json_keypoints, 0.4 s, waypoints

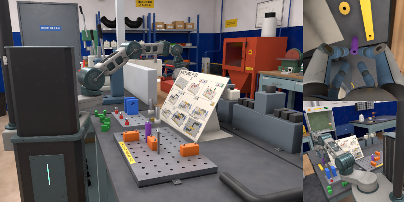R 363 -639 116, -6 -21 -98, 69 -72 11, 36, tips 0 -28 157, 28 0 157, 0 28 158, -28 0 158. Base. Camera -1099 -313 401, 97 -8 -22, -9 -100 -1
{"arm": {"points": [370.2, -614.2, 233.0, 343.3, -618.9, 112.8, 382.2, -659.4, 119.0], "thumb": [0.0, -28.0, 157.4], "index": [27.7, 0.0, 157.2], "middle": [0.0, 27.5, 157.6], "ring": [-27.7, 0.0, 157.6]}, "base": [0.0, 0.0, 0.000]}

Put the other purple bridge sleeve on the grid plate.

{"arm": {"points": [371.0, -616.3, 189.1, 343.8, -620.3, 69.0, 382.4, -660.5, 74.7], "thumb": [0.0, -27.6, 157.6], "index": [28.2, 0.0, 158.0], "middle": [0.0, 27.9, 157.7], "ring": [-28.1, 0.0, 157.7]}, "base": [0.0, 0.0, -0.001]}
